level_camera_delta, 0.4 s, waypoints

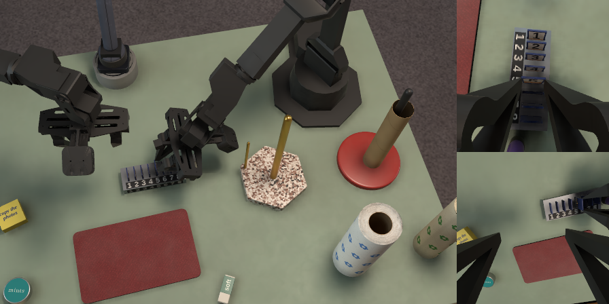R -220 964 482, 0 100 1, 100 0 5, 66. L -105 1091 503, -50 86 -9, -22 -3 97, 23. Camera 1149, 3 90 44, 100 -3 0

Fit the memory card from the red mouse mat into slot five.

R500500500500500500500 L499501500499502500496
